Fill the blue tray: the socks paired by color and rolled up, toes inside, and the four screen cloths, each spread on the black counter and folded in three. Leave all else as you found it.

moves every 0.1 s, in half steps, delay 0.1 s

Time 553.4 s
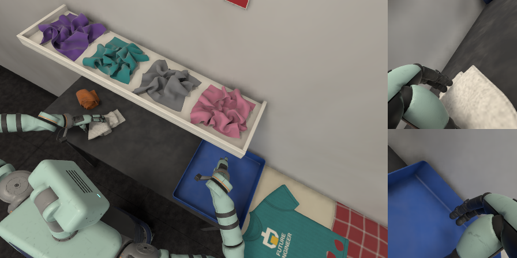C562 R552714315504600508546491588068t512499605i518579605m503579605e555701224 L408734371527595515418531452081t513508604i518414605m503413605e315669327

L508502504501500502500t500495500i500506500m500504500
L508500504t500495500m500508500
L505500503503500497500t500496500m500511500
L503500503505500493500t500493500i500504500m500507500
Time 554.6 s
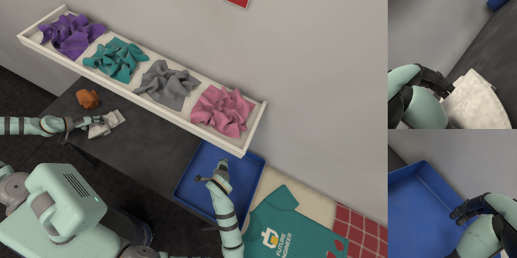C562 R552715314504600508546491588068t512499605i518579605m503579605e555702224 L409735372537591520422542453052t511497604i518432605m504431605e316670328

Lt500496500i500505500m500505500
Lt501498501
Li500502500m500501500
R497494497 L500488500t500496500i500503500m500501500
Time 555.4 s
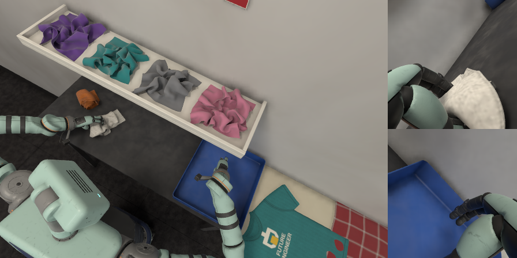C562 R552715315504600508546491588068t512499605i518579605m503579605e555701223 L410735372535592519421540453029t513481604i518440605m504438605e316670328

Lt500498500
Lt500499500
hold
Lt500500501m500501500
Lt500501500
hold
Lm500501500
L498492501500500503500t500501500i500499500
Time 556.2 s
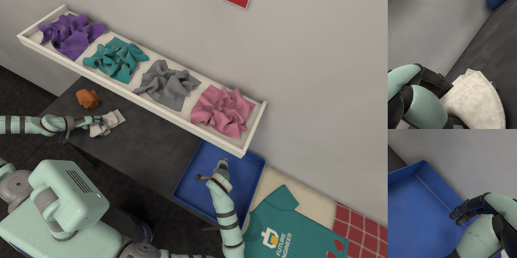C562 R552715315504600508546491588068t512499605i518579605m503579605e555701223 L410735372535592520421540453028t513481604i518441605m504439605e316670328

L496480498496500508500t500505501i500494501m500495501
L495470497493498511500t500511501i500488501m500490501
L493464495492500512500t500505500i500494500m500495500
L492458494492502515500t500508500i500493500m500493500
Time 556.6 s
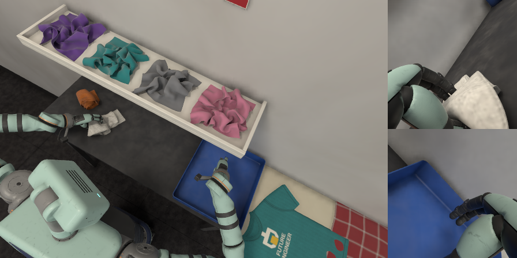C562 R552715315504600508546491588068t512499605i518579605m503579605e555701223 L408730372528595516419532452044t513489605i518432606m504432606e315668325

L494472492493502514500t500510499i500490499m500490499
L498506494498500504500t500515500i500485500m500485500
L499532498503500495500t500501500i500499500m500499500
L499540498504500492500t500502500i500499500m500498500
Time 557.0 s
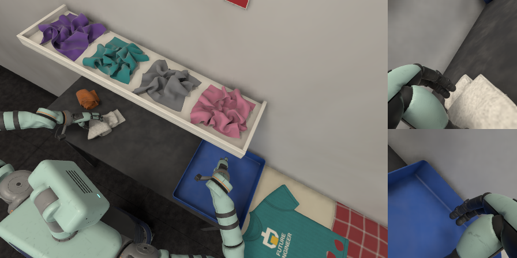C562 R552715315504600508546491588068t512499605i518579605m503579605e555701224 L408730371524596515417528452066t512500605i518421606m503421606e315668325

L500534497502500493500t500504500i500497500m500496500
L504518499t500508500i500492500m500492500
L506506500t500501500i500499500m500499500
L507504502
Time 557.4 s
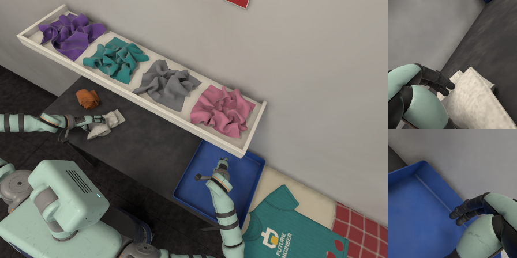C562 R552715315504600508546491588068t512499605i518579605m503579605e555701223 L408735371527595516418531452071t512502605i518418606m503418606e316669327

L507506505t501494500i500506500m500505499
L505504506502500496500
L504504507505500491500
L502504506507500489500t502494500i500502500m500502500
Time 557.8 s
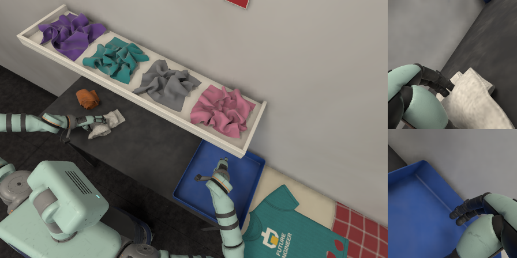C562 R552715315504600508546491588068t512499605i518579605m503579605e555701224 L410735372529594517419533453064t511500605i518424606m504423605e317670329

L504506507507500489500i500502500
L505506512505500488500t503495500i500502500m500502500
L507504512505500488500t503495501i500504500m500504500
L509504511505498488500t502496501i500505500m500505500
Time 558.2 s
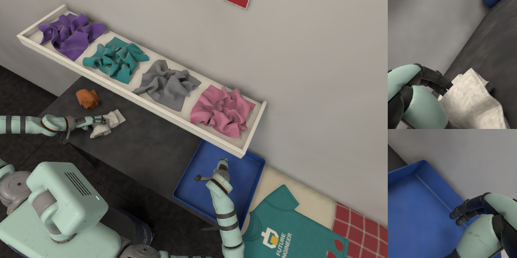C562 R552715315504600508546491588068t512499605i518579605m503579605e555702224 L410735372534592520420539454053t511491604i518426606m504425605e316670329

L511504509507498486500t502498501i500506500m500505500
L512502508507500486500t501500500i500505500m500505500
L512502505507500489500t501500500i500505500m500505500
L510502502507500489500t501500500i500505499m500505500
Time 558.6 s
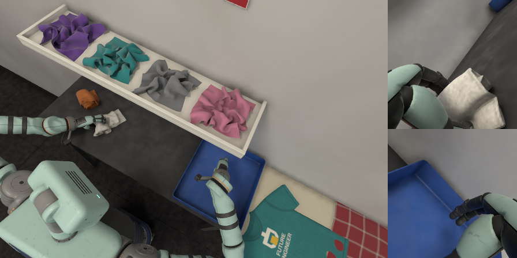C562 R552715315504600508546491588068t512499605i518579605m503579605e555702224 L411736373540589523423546455041t512484604i518431606m504430605e317671329

L507502499505500491500t501500501i500505500m500505500
Lt500500501i500505500m500505500
Lt500500501i500504500m500504500
Lt500499500i500504499m500504499
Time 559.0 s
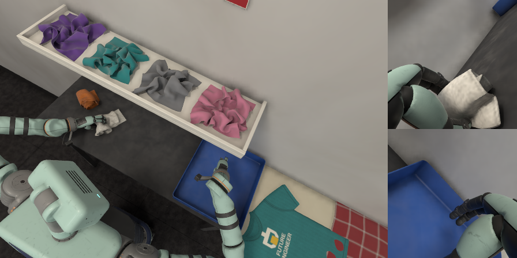C562 R552715315504600508546491588068t512499605i518579605m503579605e555701224 L412736374543587525425550456031t512480604i518437605m504436605e317672330

Lt501499500i500504500m500504500
Lt501498500i500504500m500504500
Li500503500
Li500504499m500503499
Lt500498500m500504499
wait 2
L501500502t501498500i500503500
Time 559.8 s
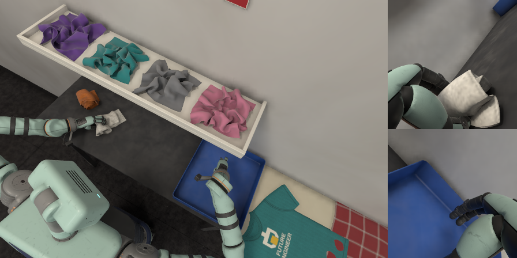C562 R552715315504600508546491588068t512499605i518579605m503579605e555701224 L412736374544586525425550456025t513479604i518441605m504441605e317672330

L503498500498500501500
L503498500497500505500
L503498500497500505500t500497500
L503498500497500505500m500503500
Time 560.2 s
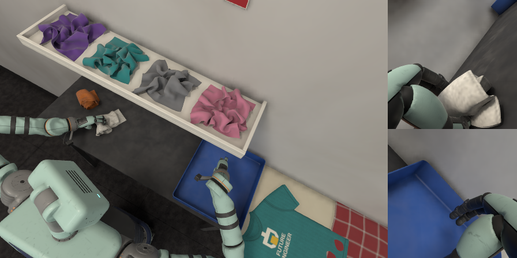C562 R552715315504600508546491588068t512499605i518579605m503579605e555701224 L413736374541588524424547456025t513479604i518442605m504441605e317672331

L501498502497500505500i500503499
L503494503496500508500t500496499
L504492502493498514500
L504488502490498516500i500503500
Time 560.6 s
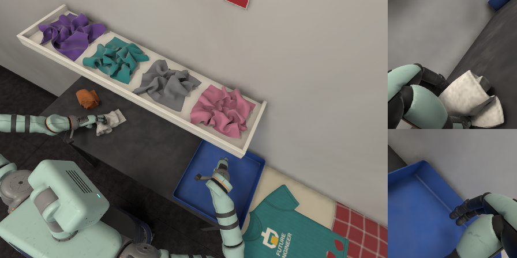C562 R552715315504600508546491588068t512499605i518579605m503579605e555701224 L413735375535592520421540453024t513479604i518443605m504442605e318671332

L503488500490500516500
L504488499490500519500
L504488499490498519500m500502499
L503488500489498517500t500495499
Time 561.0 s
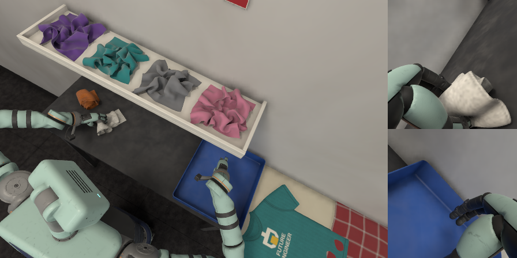C562 R552715315504600508546491588068t512499605i518579605m503579605e555701223 L414734375523596514417527451023t513478604i518443605m504443605e320670333

L503488500489500517500e521488519
L504488502487500519500m500502500e526484522
L505490503487498522500
L508492504487496524500
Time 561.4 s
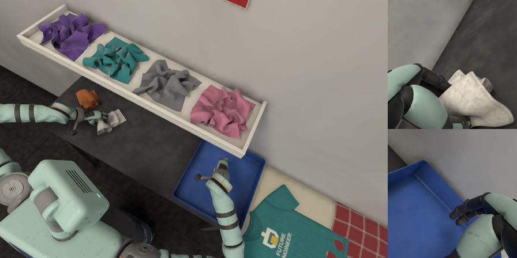C562 R552715315504600508546491588068t512499605i518579605m503579605e555701223 L415732375507600504415508448022t513478604i518444605m504443605e325667338

L508490504485496526500
L507490505484498524500i500503499
L507490505484498524500
L507490505485498526500
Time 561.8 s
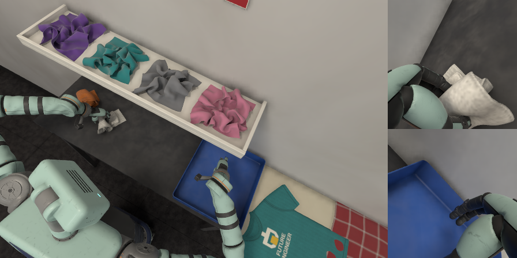C562 R552715315504600508546491588068t512499605i518579605m503579605e555701223 L416730376488599492417486447021t513478604i518444605m504443605e334664344

L507490505485496526500i500502500
L508490506484496524500
L508492506485498523500
L508494506485496526500m500502499
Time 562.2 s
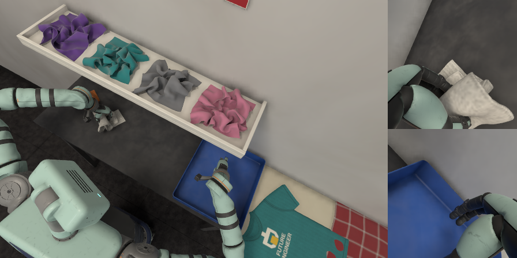C562 R552715315504600508546491588068t512499605i518579605m503579605e555701223 L417729377471593479422464448021t513478604i518444605m504444605e344661350

L508496506482494528500
L509498508479494528500
L511500509479494528500m500502500
L511500509479494528500
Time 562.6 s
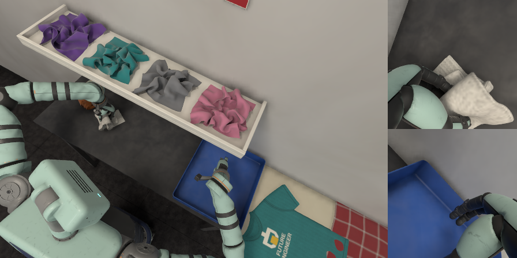C562 R552715315504600508546491588068t512499605i518579605m503579605e555701223 L418728379455582466433443452021t513478604i518445605m504444605e355659353

L511500509479494528500
L509500508481494527500
L509500508481494527500
L505500506485496520500i500503499
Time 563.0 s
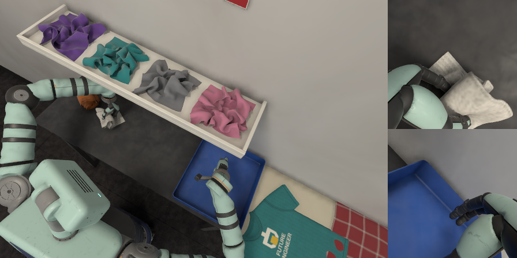C562 R552715315504600508546491588068t512499605i518579605m503579605e555701223 L421728381442565451449424460020t513477604i518445605m504444605e371660357

L501500502495498509500
hold
Li500502500
hold
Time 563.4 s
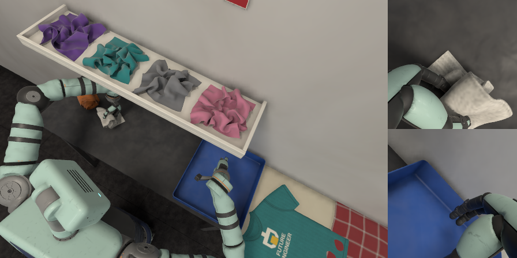C562 R552715315504600508546491588068t512499605i518579605m503579605e555701223 L421729381438558447456419463020t513477604i518445605m504444605e378662358

hold
Lt501495499
L497498500
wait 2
L499498498m500502499
L504502502
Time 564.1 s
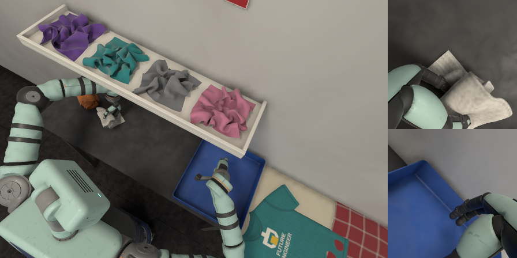C562 R552715315504600508546491588068t512499605i518579605m503579605e555701223 L421729381438558447455419462019t513476604i518445605m504444605e378662358

L509508508502500499500
L511510509m500502500
L512508508502500499500
L508504506503500495500t500497500i500501500m500501500
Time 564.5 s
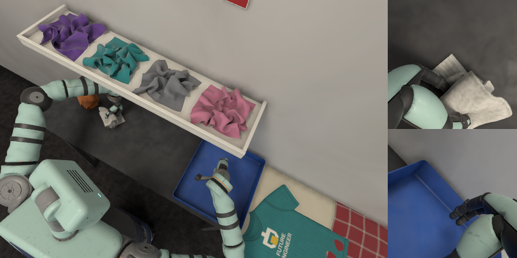C562 R552715315504600508546491588068t512499605i518579605m503579605e555701223 L424731383438559448455419462019t513476604i518445605m504445605e381664359

L503500503505500493500t500501500i500498500m500498500
L501496502505500493500t500507501i500493500m500493500
L503496500503500495500t500503500i500497500m500497500
L505496503506500495500t500507500i500494500m500494500
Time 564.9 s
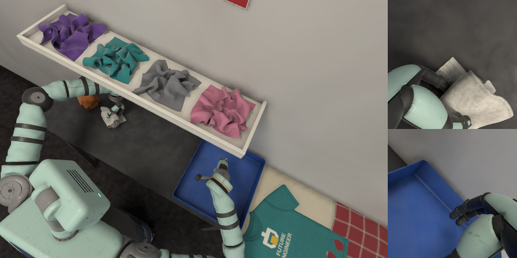C562 R552715315504600508546491588068t512499605i518579605m503579605e555701223 L425731384441563449452422460027t513480604i518441605m504441605e380664359

L508496506508500494500t500503500i500498500m500498500
L509496508506500492500t500506500i500496500m500496500
L508496506505500493500t500502500i500498500m500499500
L508494506505500493500t500502500i500498500m500498500
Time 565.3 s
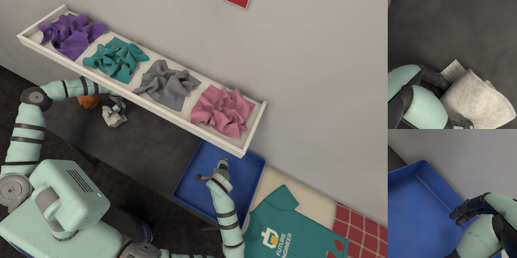C562 R552715315504600508546491588068t512499605i518579605m503579605e555701223 L427731386443567452449426457034t513484604i518438605m504438605e379664359

L508494509506500492500t500501500i500498500m500498500
L508496509506500492500
L507494505506500492500t500502500i500498500m500498500
L503482500511500485500t500503500i500497500m500497500
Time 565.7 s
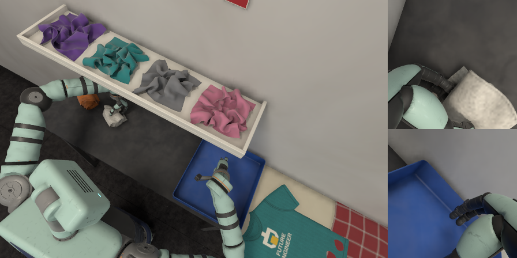C562 R552715315504600508546491588068t512499605i518579605m503579605e555701223 L429731388447572455445431454039t513487604i518435605m504435606e379664359

L496470495517502480500t500502500
L492464494518502477500t500504500i500495500m500495500
L492464494518502477500t500502500i500498500m500498500
L492464494518502477500t500506500i500495500m500495500
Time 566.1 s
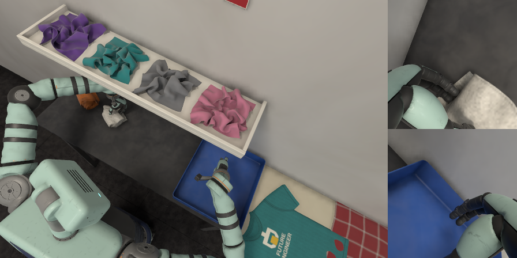C562 R552715315504600508546491588068t512499605i518579605m503579605e555701223 L430726388459584466435446447046t512490604i518431606m503431606e367660356

L492466494516502479500t500502500i500498500m500498500
L493466495516502479500t500506500i500494500m500494500
L491468495518502477500t500502500i500498500m500498500
L484478490519500476500t500507500i500493500m500493500
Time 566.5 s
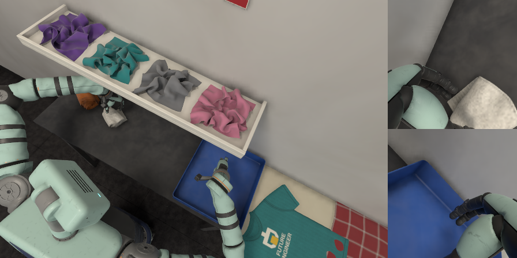C562 R552715315504600508546491588068t512499605i518579605m503579605e555701223 L429719388473594479426466442055t512494605i518427606m503427606e355658353

L476490484519500476500t500503500i500498500m500498500
L473496481519500473500t500508500i500493500m500493500
L473498481519500473500t500503500i500497500m500497500
L475498482519500473500t501508500i500492500m500492500
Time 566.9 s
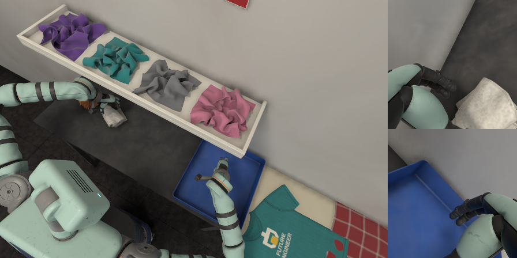C562 R552715315504600508546491588068t512499605i518579605m503579605e555701223 L425717385492600494422490438066t512500605i518421606m503422606e339661347

L477498482518500475500t501506500i500494500m500493500
L486496486511500485500
hold
Lt500501500
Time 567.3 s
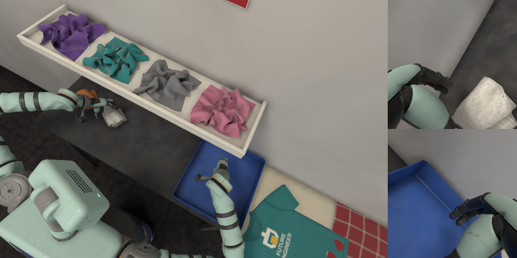C562 R552715315504600508546491588068t512499605i518579605m503579605e555701223 L422717382507600505422508438080t513507604i518414605m503414606e331664342

L500498500
hold
B500504500
B500516500
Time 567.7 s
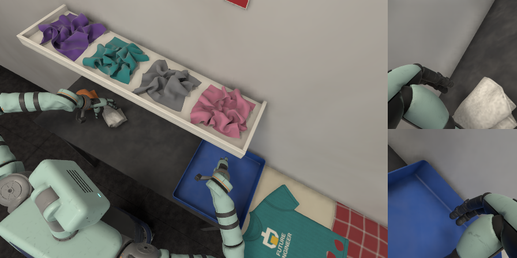C562 R552715315504600508546491588068t512499605i518579605m503579605e555701223 L422717383506600505422508438081t513508604i518415606m503414606e331664342

B500532500
B500544499
B500550499
B500548499
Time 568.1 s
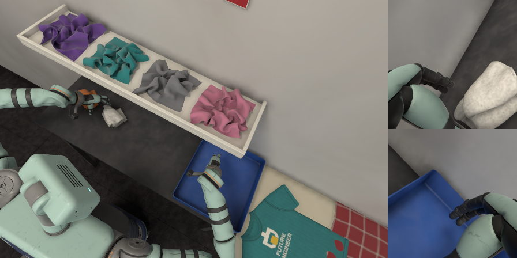C562 R539715322504600508546491588068t512499605i518579605m503579605e539701232 L408717390506600505422508438081t513508604i518415606m503414606e315664350

B500540499
B500526499
hold
hold
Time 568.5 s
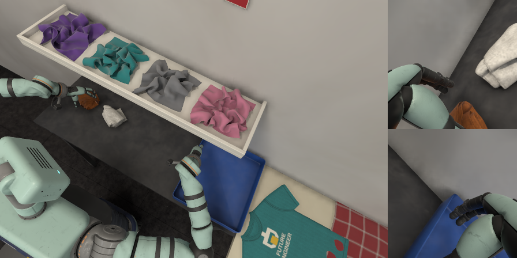C562 R525714329505600508546491588068t512499605i518579605m503579605e529701236 L395718397507600504422508438081t513508604i518415606m503414606e306663356

hold
hold
hold
hold
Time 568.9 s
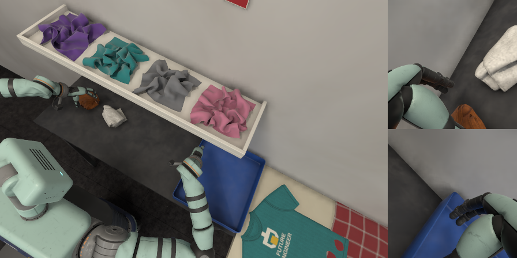C562 R527715328504600508546491588068t512499605i518579605m503579605e529701237 L397717396506600505422508438081t513508604i518415606m503414606e305663356

hold
hold
R468498514500502500500i500501500m500501500 L494496505i500499500
R433496533500506500500t500499500i500502500m500502500 L488496513500498500500t500501500i500498500m500499500
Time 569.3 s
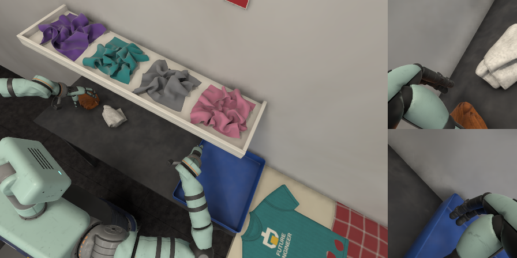C562 R525715329504600508547491588068t512499605i518579605m503579605e529701239 L396717396506600505422508438081t513508604i518415606m503414606e305664356

R420494538500506500500 L483498517
R422496537498506501500t500498500m500502500e499504579 L484498516i500498499m500498499
R424496537500506503500i500501500e493506585 L486496514500498500500t500501500
R424494537501504502500t501498500i500501500m500502500e488500586 L487496516m500499500
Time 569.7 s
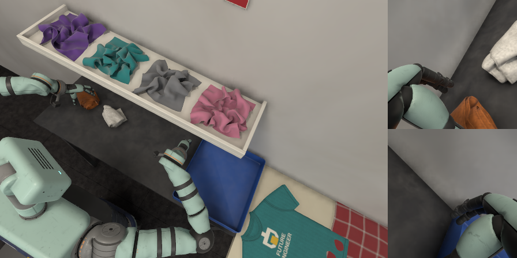C562 R511715336504600507550492586071t512498605i518581605m503581605e529699251 L393717400506600504422508438081t513508604i518415606m503413606e304664355

R423494536500504500500i500501500e483494585 L487496516
R423496536500506500500t500498500i500502500e478492586 L486496514500498500500t500501500i500496499m500499501
R423496536501506502500t500499500i500501500e473490586 L486494514m500499500
R422498537500506503500t500498500i500502500m500502500e469488584 L486496514501498502500t500501500i500496499
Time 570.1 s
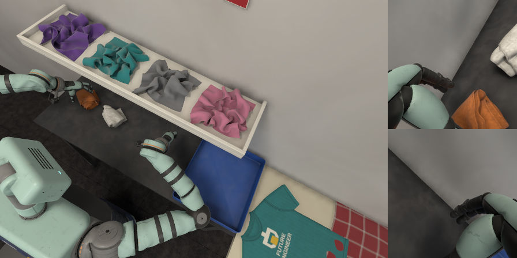C562 R494714345505600506554492584075t513496605i518583605m503583605e526697269 L391717404506600504423507437081t513509604i518415606m503412606e304664355

R424496537498506501500t500499500i500501500e462482582 L489496515501498502500t500501500
R423496536500506500500t500499500i500501500e458482577 L488496513
R426498536501506502500e454482573 L492496506
R427498538501508502500t500499500i500501500m500502500e450482571
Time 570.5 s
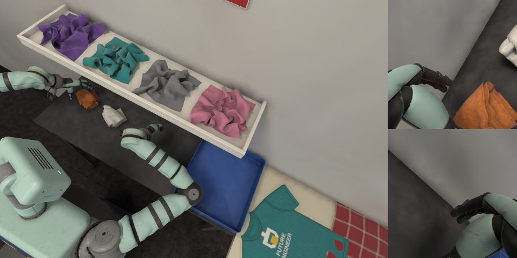C562 R475715355504600505559493580078t513494605i518585605m503585605e515691291 L387717408505600504424507436081t513510603i518411604m503411605e303664355

R429500536501510502500t500499500e443482569
R430502538501510502500t500498500i500502500e439482564
R427500538501510502500
R427500538500510500500t500498500i500501500m501502500e433468554
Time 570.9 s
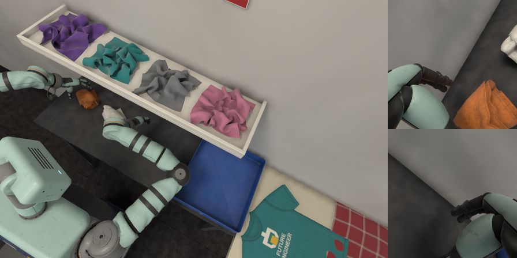C562 R459716364504600505565494576081t513492604i518587605m503586605e502685305 L387717408505600505424507436081t513510603i518411604m503411605e303665355

R429500536500510500500
R430500538501510502500t500498500i500502499m500502500 L500496497
R430500538501510504500
R429502536500510503500m500501500
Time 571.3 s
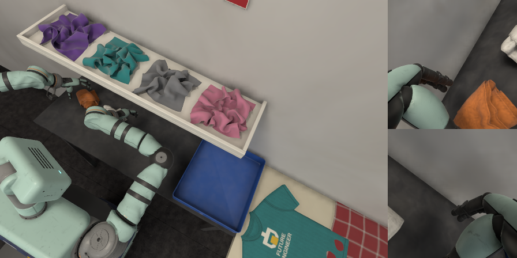C562 R445716372505600504570494571081t513491604i518587605m504588605e489680313 L387717408505600505424507436081t513510603i518411604m503411605e303665355

R429502536501510502500t500499500i500502500m500501500e415508532
R435500534501508502500m500501500e415514527
R460498521
hold
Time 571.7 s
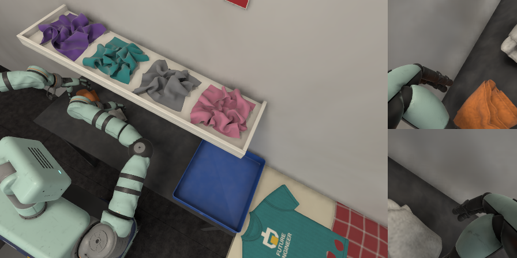C562 R429717381504600502576495565081t512489603i518589604m503589605e470679320 L387717408505600505424507436081t513510603i518411604m503411605e303665355

hold
R502498496503500500500
R500498497
R500496497
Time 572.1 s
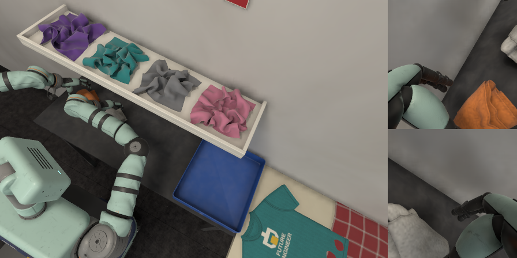C562 R428718382504600504576494565081t512489603i518587605m503589605e469680321 L387717408505600505424507436081t513510603i518411604m503411605e303664355

hold
hold
R502496496 L502494496
L505494496
R502496496
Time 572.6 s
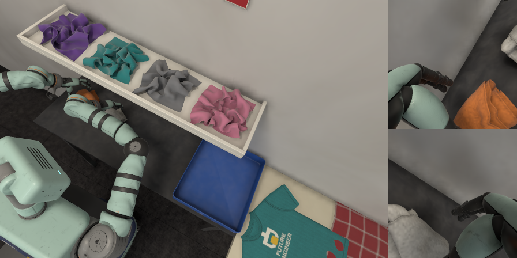C562 R428717382504600504576494565081t512489603i518587605m503589605e469680320 L387717408505600505424507436081t513510603i518411604m503411605e303664355

hold
hold
R494522505500504500500 L508526506498504501500
R488548513500508500500e472520508 L512554514497506503500
